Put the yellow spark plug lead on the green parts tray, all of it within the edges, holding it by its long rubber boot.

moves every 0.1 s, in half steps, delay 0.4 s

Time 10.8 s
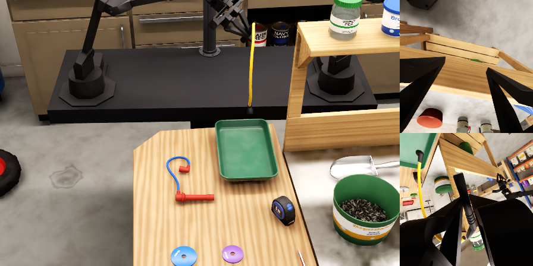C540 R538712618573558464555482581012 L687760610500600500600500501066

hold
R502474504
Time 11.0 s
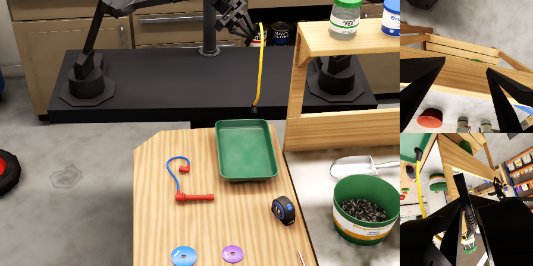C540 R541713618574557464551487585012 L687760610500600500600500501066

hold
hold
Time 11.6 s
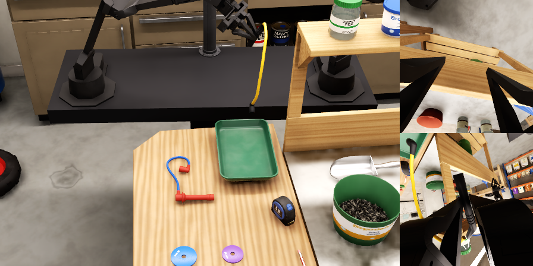C540 R543715619575556465548491587012 L687760610500600500600500501066

hold
hold
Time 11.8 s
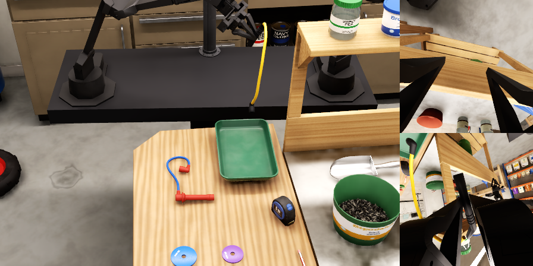C540 R543714619575556465548491587012 L687760610500600500600500501066

hold
R496488504498500498500
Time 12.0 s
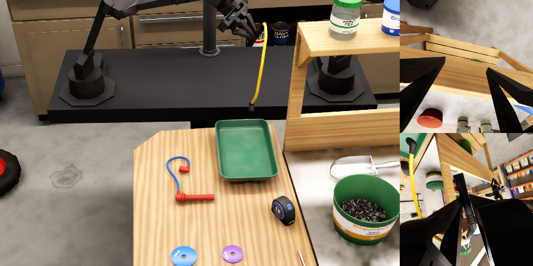C540 R543714619575556465548491588012 L687760610500600500600500501066

R488498503500502500500
R474510501504504504500
R456516498508508504500
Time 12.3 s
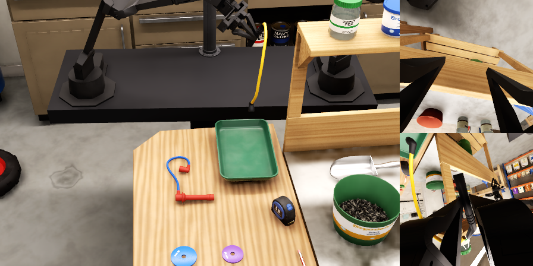C540 R543714619575556465548491588012 L687760610500600500600500501066

R435518492510510505500
R421520484510510507500
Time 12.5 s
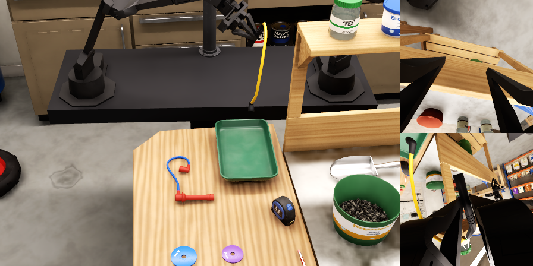C540 R543714619575556465548491588012 L687760610500600500600500501066

R414536475511508511500
R414554465511506517500
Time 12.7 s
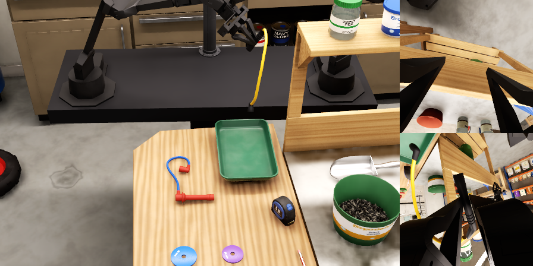C540 R543721619572560465549491587012 L687760610500600500600500501066

R417574457511504523500
R423590450512502527500
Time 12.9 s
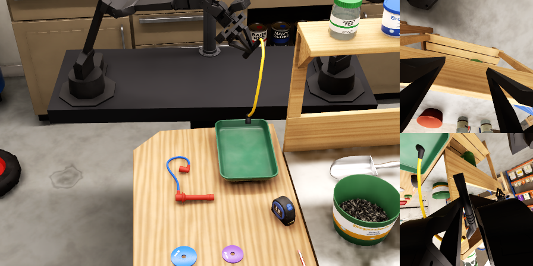C540 R539727618568565466552490585012 L687760610500600500600500501066

R435598446512498529500
R451606443512496531500
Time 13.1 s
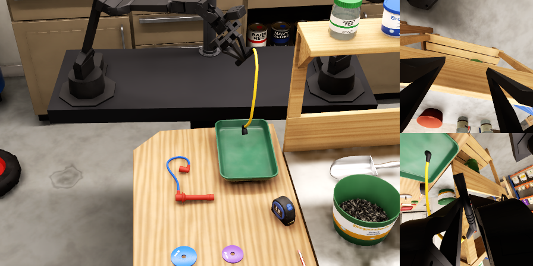C540 R534734616563570467554490583012 L687760610500600500600500501066

R469618442512492535500
R485616445512490535500
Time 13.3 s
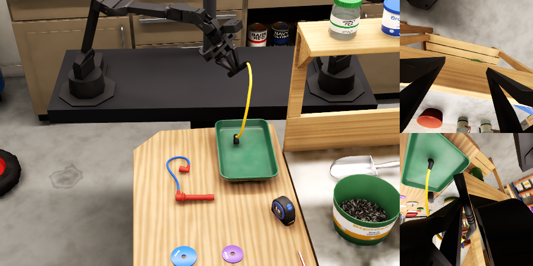C540 R528743612557576470556491583012 L687760610500600500600500501066

R509602449508486534500
R528594454506484534500
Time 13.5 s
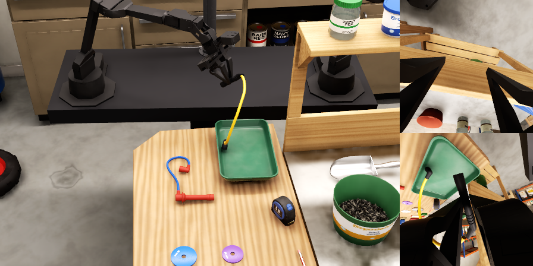C540 R523750608551581472556494583012 L687760610500600500600500501066

R544584465504482532500
R551570477503484526500
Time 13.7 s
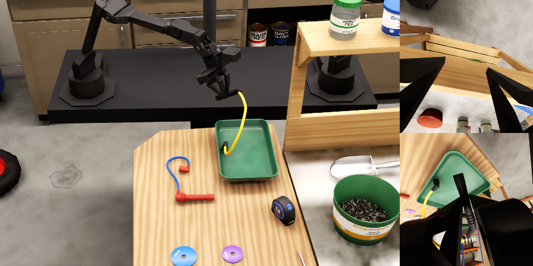C540 R520762604542588477554497584012 L687760610500600500600500501066

R547546487501488518500
R538524496499490510500
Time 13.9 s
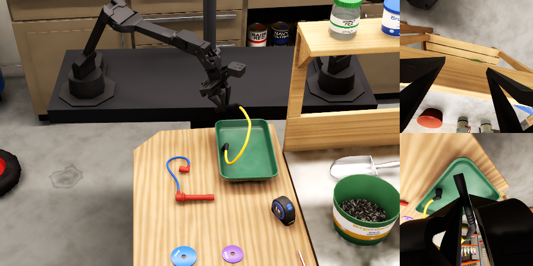C540 R521771600534592480551499586012 L687760610500600500600500501066

R524502499498494504500
hold
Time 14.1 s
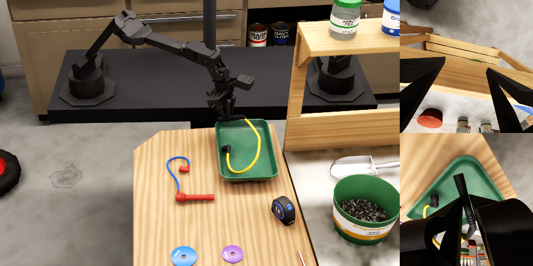C540 R524779597526595484547503588012 L687760610500600500600500501066

hold
hold
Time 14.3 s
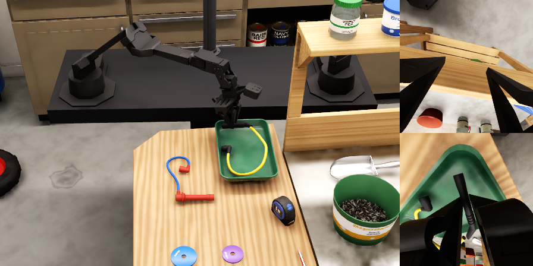C540 R527784596520597485544504590012 L687760610500600500600500501066

R506480498
R506484498496500496509
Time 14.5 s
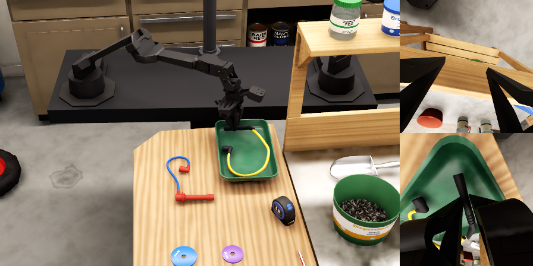C540 R529786597519597486542505590012 L687760610500600500600500501066

R504492500
R504500500498500498500
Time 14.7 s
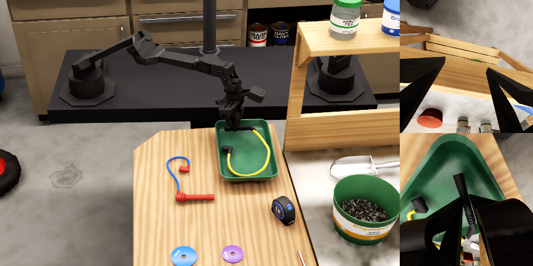C540 R529786597518597486542505590012 L687760610500600500600500501066

R502502502498500498509
R502496500498500498515
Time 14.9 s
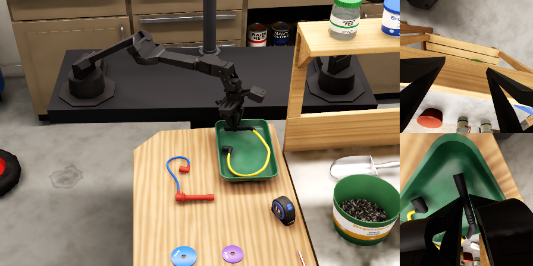C540 R529786597518597486542505590012 L687760610500600500600500501066

hold
R504486500498500496500
